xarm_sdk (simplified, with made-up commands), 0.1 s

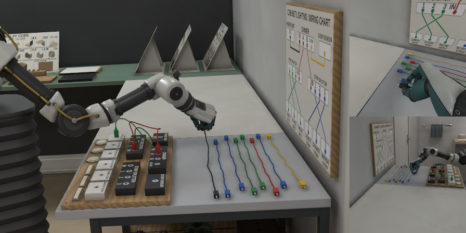R 661 -311 891, 25 48 -84, 88 -47 -1, 2, tips 15 34 124, 16 57 126, 6 44 67, -10 40 59, -21 40 54. Base. Camera -210 -1708 1363, 46 85 -25, 87 -49 -6
arm.set_servo_cartesian([661.4, -310.6, 891.1, -179.3, -32.8, 61.8])
arm.set_gripper_position(13)
arm.move_thumb(15.0, 33.7, 124.3)
arm.move_index(15.9, 56.9, 126.0)
arm.move_middle(6.0, 43.6, 66.9)
arm.move_ring(-9.8, 39.8, 59.4)
arm.move_little(-21.2, 39.7, 53.5)
base.move(0.0, 0.0, 0.0)

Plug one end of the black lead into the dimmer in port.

arm.set_servo_cartesian([649.8, -312.9, 949.5, -178.0, -19.9, 62.2])
arm.set_gripper_position(0)
arm.move_thumb(17.0, 46.7, 120.3)
arm.move_index(17.9, 43.9, 121.0)
arm.move_middle(6.0, 43.5, 64.8)
arm.move_ring(-9.9, 41.0, 57.1)
arm.move_little(-20.9, 40.0, 52.2)
base.move(-0.2, 0.0, 0.0)
